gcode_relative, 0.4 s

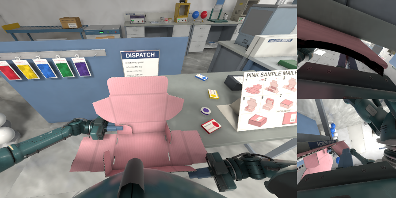R 212 -182 831, 4 97 -26, -100 5 1, 0. L 432 92 858, -7 -100 -4, 99 -6 -9, 7. Base. Head -6 42. Camera 112 -9 1317, 74 -8 -67, -11 -99 0

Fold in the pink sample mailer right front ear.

T1 G91 G1 X52.2 Y21.3 Z31.4
T2 G91 G1 X0.0 Y0.0 Z0.0 A0.0 B0.0 C0.0 S4.4
